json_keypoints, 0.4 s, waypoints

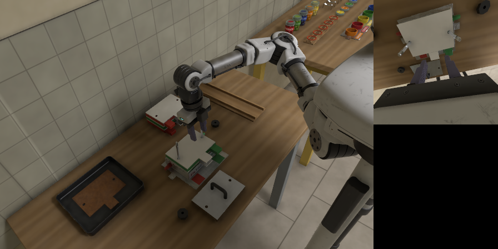R 585 194 163, -9 -6 -99, 19 -98 4, 44. Base. Camera 53 582 856, 60 -39 -70, -60 -80 -7
{"arm": {"points": [595.8, 201.0, 282.8, 578.9, 225.5, 162.2, 591.2, 162.8, 164.7]}, "base": [0.0, 0.0, 0.000]}

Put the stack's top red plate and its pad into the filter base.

{"arm": {"points": [682.9, 196.3, 283.0, 670.8, 223.7, 162.5, 683.5, 161.0, 164.0]}}
